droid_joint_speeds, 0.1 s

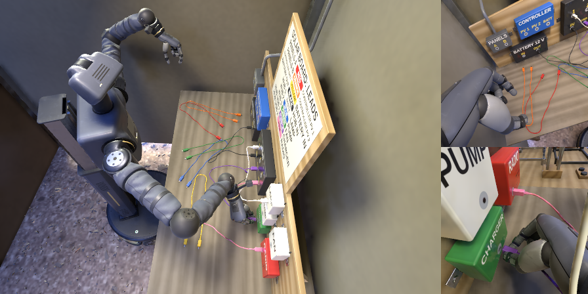R joints 98 61 -127 104 -139 90 4, 534 -491 50, 58 -27 -77, -42 -91 0, 0, tips 19 36 125, 16 56 126, 6 45 63, -10 43 56, -22 42 51. L joints 140 84 -98 121 -68 83 -146, 385 291 361, -6 -25 -97, -97 26 -1, 24, tips 16 -20 125, 15 -74 126, 6 -43 74, -10 -40 66, -22 -39 59. Torso joints 633. Base. Camera 246 -743 1116, 22 52 -83, 95 -32 5

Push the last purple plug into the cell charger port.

[-0.01, -0.02, 0.00, -0.02, 0.01, -0.01, 0.00, 1.00, -0.012, -0.039, 0.030, -0.009, 0.038, 0.030, 0.000, 0.000, 0.000, 0.000, 0.000, 0.000, 0.000, 0.000, 0.000, -0.01, -0.01, -0.01, -0.02, -0.01, -0.01, -0.01, 0.75, 0.000, 0.000, 0.000, 0.000, 0.000, 0.000, 0.000, 0.000, 0.000, 0.000, 0.000, 0.000, 0.000, 0.000, 0.000, 0.000, 0.000, 0.000, 0.00]
